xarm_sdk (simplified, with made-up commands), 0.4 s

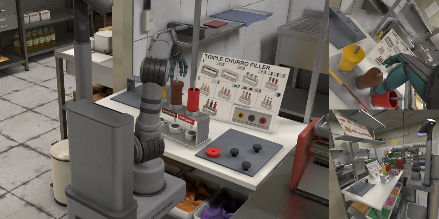R 455 152 264, 0 0 -100, 100 2 0, 68, tips 13 -1 104, 21 79 106, 5 80 105. Base. Camera -981 -808 890, 74 53 -41, 59 -81 3
arm.set_servo_cartesian([455.5, 152.4, 263.5, 179.9, -0.1, 91.1])
arm.set_gripper_position(714)
arm.move_thumb(12.7, -1.0, 104.3)
arm.move_index(20.6, 78.9, 105.6)
arm.move_middle(5.5, 79.7, 105.2)
base.move(0.0, 0.0, 0.0)

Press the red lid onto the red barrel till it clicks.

arm.set_servo_cartesian([434.6, 82.0, 305.7, 179.8, -0.1, 95.2])
arm.set_gripper_position(701)
arm.move_thumb(12.8, -0.8, 104.4)
arm.move_index(20.6, 79.6, 105.5)
arm.move_middle(5.7, 78.9, 105.2)
base.move(0.0, -0.2, 0.0)
